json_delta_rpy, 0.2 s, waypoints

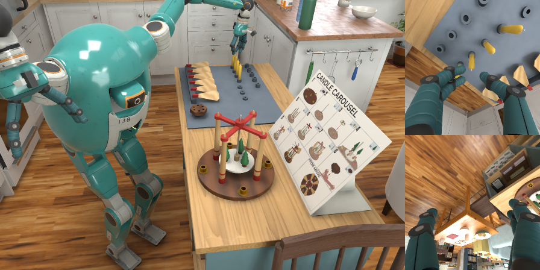R 334 -387 339, 34 0 -94, 0 100 0, 126, tips 0 -75 146, 12 74 147, -12 74 147. L 161 718 132, -14 0 -99, -5 -100 1, 25, tips 0 22 145, 12 -20 146, -12 -20 147. Base. Camera 901 -633 728, -46 66 -60, 82 58 1

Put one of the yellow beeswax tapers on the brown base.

{"right": {"position": {"x": 0.0, "y": 0.1, "z": 0.0}}, "left": {"position": {"x": -0.3, "y": -1.0, "z": -12.1}, "rotation": {"roll": 0.2, "pitch": 0.0, "yaw": 0.0}, "thumb": {"thumb_x": 0.0, "thumb_y": 0.3, "thumb_z": 0.3}, "index": {"index_x": 0.0, "index_y": -0.1, "index_z": -0.1}, "middle": {"middle_x": 0.0, "middle_y": 0.1, "middle_z": 0.1}}, "base": {"forward": -0.1, "left": 0.0, "turn_left": 0.0}}
